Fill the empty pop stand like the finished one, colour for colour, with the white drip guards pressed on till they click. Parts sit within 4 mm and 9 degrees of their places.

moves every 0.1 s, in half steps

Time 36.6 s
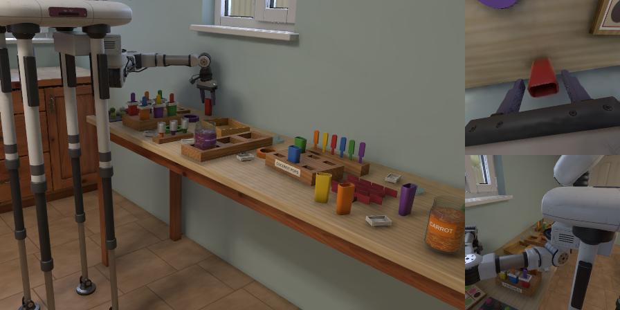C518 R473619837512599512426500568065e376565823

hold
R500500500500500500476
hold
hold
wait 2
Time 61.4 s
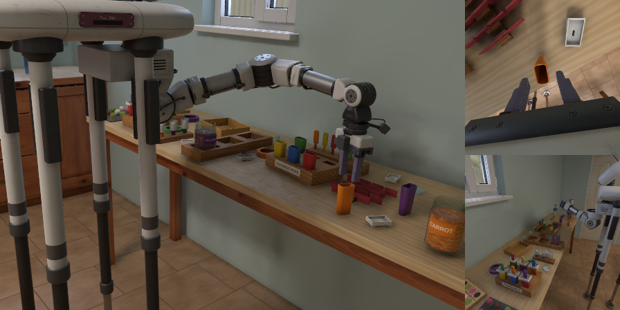C518 R586607543500600500539500408047e528543613

R502514496
hold
R500500500
hold
R499506502500502500500
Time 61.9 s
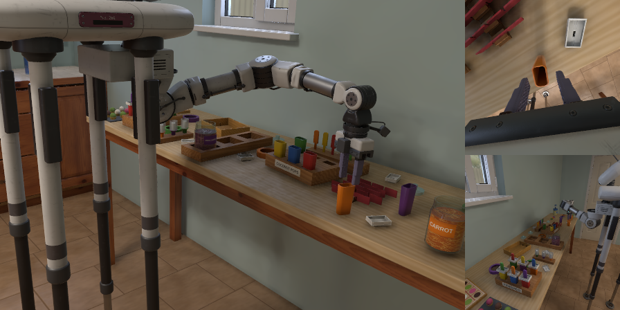C518 R586608543500600500540500409047e528544613

R496516505500508500500
R496528505500510500500
R496538505
R497540501
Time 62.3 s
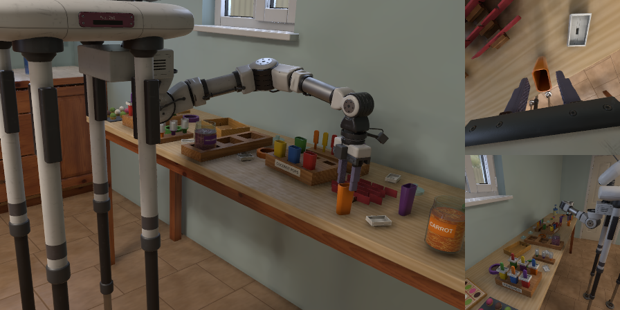C518 R586614544500600500536500407047e529547614

R499538502
R500526500
hold
hold
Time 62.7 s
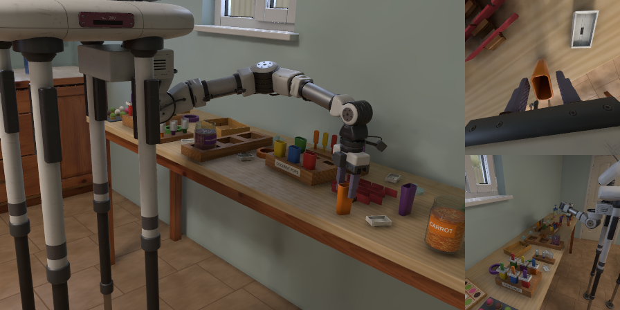C518 R586619544500600500536500407047e529549614

R500500500500502500476
hold
hold
hold
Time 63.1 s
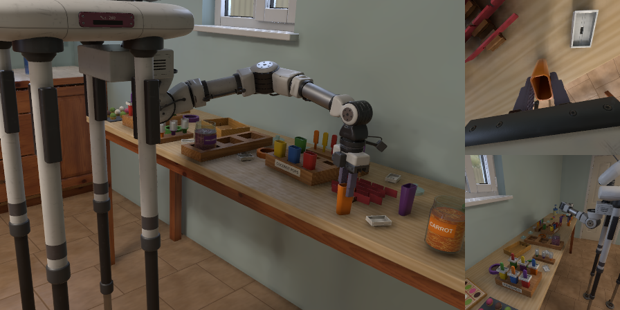C518 R586619544500600500535500406028e529549614

hold
hold
R500500500500500500494
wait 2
R500468500
R500434500500502500500
R500402500498514499500
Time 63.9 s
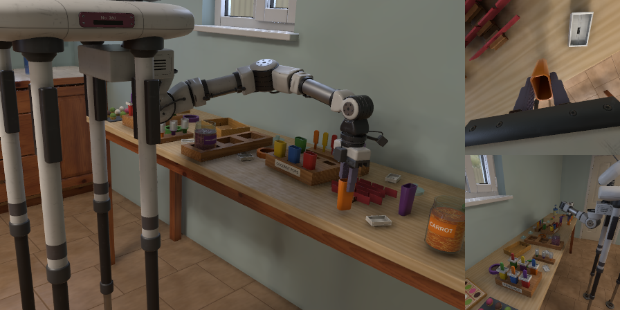C518 R586613544500600500535500406027e528546614

R501394503500528500500
R502390514500536500500
R502398528500540500500
R503418553500542500500
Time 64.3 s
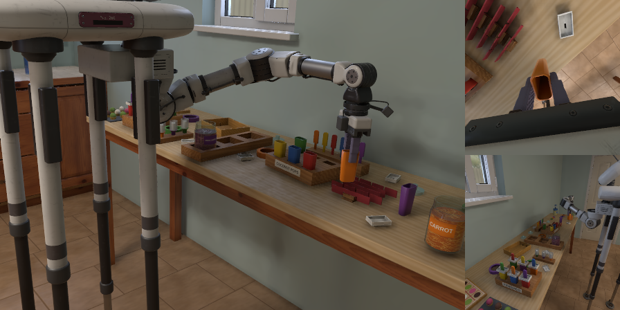C518 R586592547500600500513500401027e525538615

R506438574502542501500
R507464595501540503500
R507480608499538502500
R507494617500538500500
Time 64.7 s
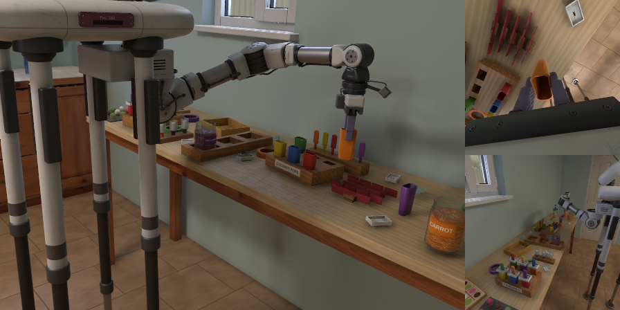C518 R587583561500600500488500401027e521535625

R508498620500536500500
R508502620502536501500
R508500620502536501500
R508500620500538500500
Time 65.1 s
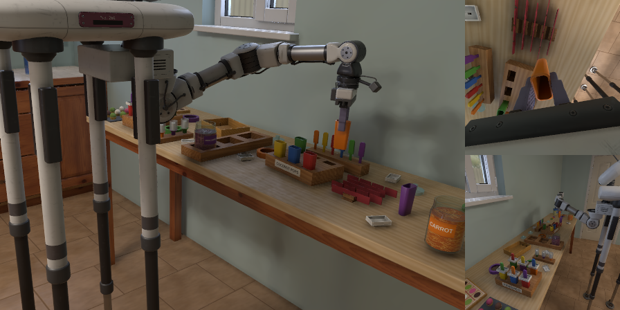C518 R589582588500600500460500408027e515537639

R506502619500538500500
R507512613500538500500
R508524602502540501500
R507548586502540501500
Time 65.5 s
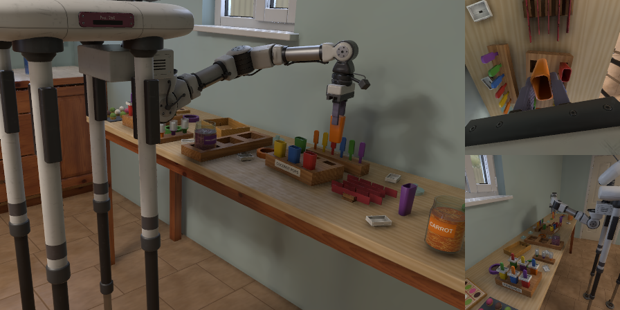C518 R591585611500600500437500422027e509541649

R505566567502540501500
R502574541500534500500
R500566518500526500500
R500542504500514500500
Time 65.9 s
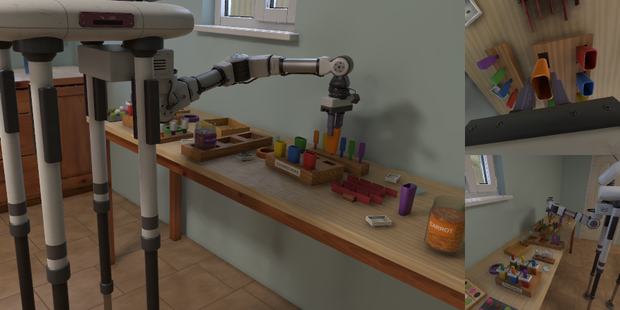C518 R591598621500600500421500439027e507548654

hold
hold
R500498500500500500500
hold
hold
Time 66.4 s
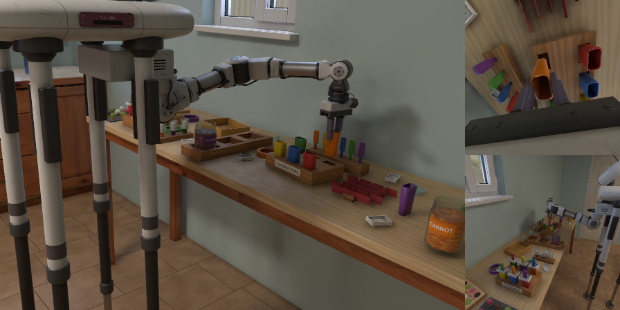C518 R591600621500600500419500441027e507549654

R497508496
R495518496500502500500
R495536497
R498550499
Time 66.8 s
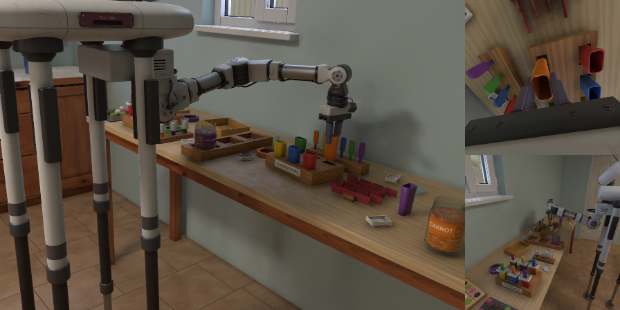C518 R591605620500600500419500442027e507551655

R500558500
R500554500
R499542502
R500530500500500500516
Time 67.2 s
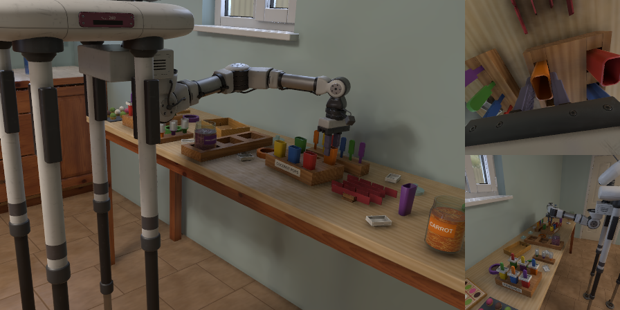C518 R591615620500600500419500442027e507556656

R500516500
hold
hold
hold
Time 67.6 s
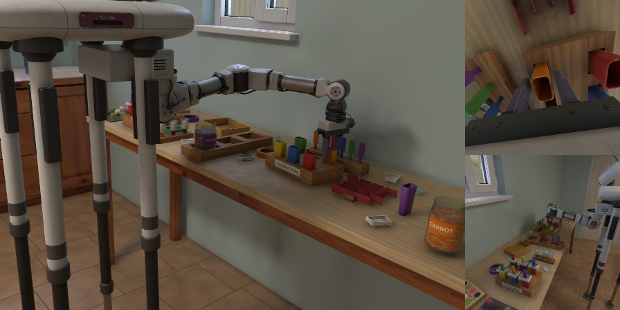C518 R591616620500600500419500442043e507557656

hold
hold
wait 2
R500468500500500500507
R496438503500496500500
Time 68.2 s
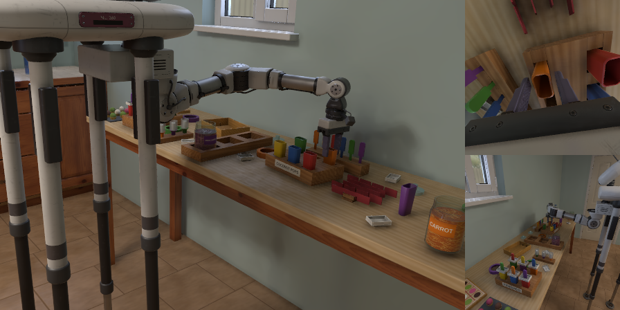C518 R591612620500600500419500442043e507556656

R480418510500484500500
R459426520500470500500
R441448529500462500500
R430472535500458500500
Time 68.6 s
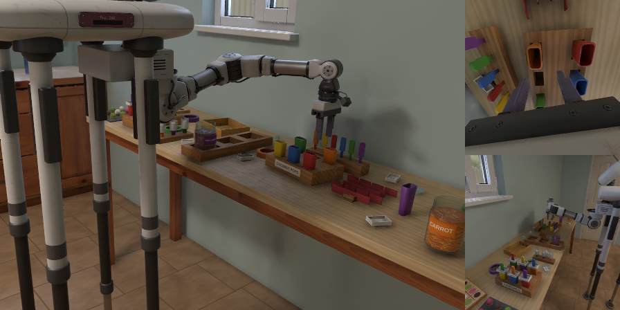C518 R582600625500600500432500426050e501548660

R415488541499458502500
R406494547499460502500
R398498550499460502500
R395500551500458500500
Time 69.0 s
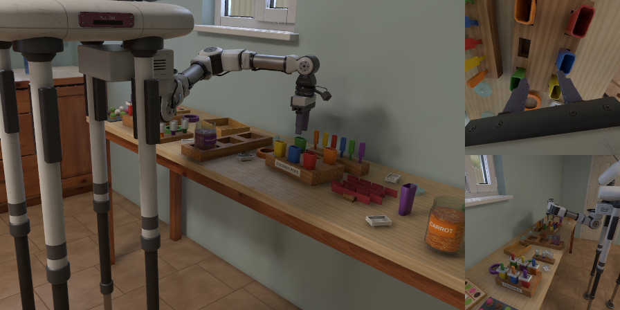C518 R566598633500600500453500412050e483544671

R394502553499458502500
R394500553499460502500
R394500553499460502500e387496527
R395502551499460502500e386498520
